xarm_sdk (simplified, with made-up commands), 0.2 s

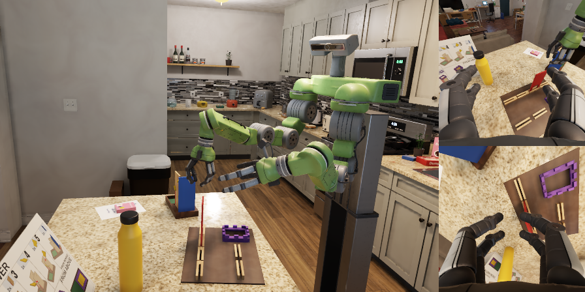R 630 76 1163, 14 1 -99, -85 52 -12, 27, tips 18 -22 146, 18 21 146, -18 21 146, -18 -21 146. L 568 394 1288, 74 -55 -38, -60 -80 0, 120, tips 19 68 147, 18 -68 147, -18 -68 147, -18 68 147. Base. Camera 811 1318 1620, -20 -95 -24, -98 19 4
right.set_servo_cartesian([630.1, 75.9, 1163.1, -173.4, 4.8, -120.9])
right.set_gripper_position(179)
right.move_thumb(18.5, -21.5, 146.5)
right.move_index(18.4, 21.1, 146.5)
right.move_middle(-18.4, 21.4, 146.3)
right.move_ring(-18.4, -21.5, 146.3)
left.set_servo_cartesian([567.9, 393.7, 1288.4, -179.6, -67.6, -37.2])
left.set_gripper_position(809)
left.move_thumb(18.8, 67.8, 146.7)
left.move_index(18.4, -68.2, 147.0)
left.move_middle(-18.4, -67.8, 146.9)
left.move_ring(-18.4, 68.2, 146.9)
base.move(0.0, 0.0, 0.0)

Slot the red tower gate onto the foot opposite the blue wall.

right.set_servo_cartesian([627.2, 108.8, 1154.1, -172.3, 4.5, -111.3])
right.move_thumb(18.7, -20.7, 146.5)
right.move_index(18.4, 21.0, 146.4)
right.move_middle(-18.4, 20.7, 146.2)
right.move_ring(-18.4, -21.7, 146.1)
left.set_servo_cartesian([567.3, 393.4, 1287.7, -179.5, -67.6, -37.4])
left.set_gripper_position(806)
left.move_thumb(18.8, 67.7, 146.8)
left.move_index(18.4, -68.1, 147.0)
left.move_middle(-18.4, -67.7, 146.9)
left.move_ring(-18.4, 68.1, 147.0)
base.move(0.0, 0.1, 0.0)
